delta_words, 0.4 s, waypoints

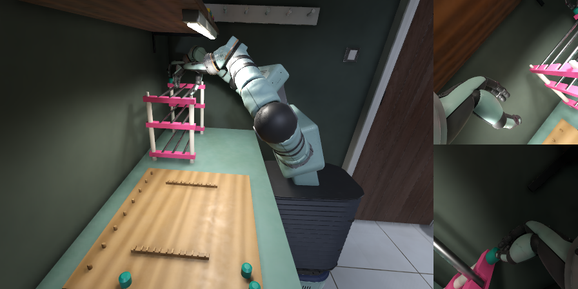R -262 154 1261, -36 93 2, -93 -36 6, 5, tips 13 30 105, 18 47 106, 3 48 105. L -107 127 714, -41 90 10, 88 43 -21, 40, tips 13 -11 105, 17 -64 105, 4 -65 106. Base. Camera 512, 2 42 91, 100 -4 0

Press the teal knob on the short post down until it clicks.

R left 2 down 14 away 1 tipaway 0 close 2t500501500i500500499m500500500 L right 1 near 1 tipaway 0 open 1t500500500i500499501m500500500 B500500500
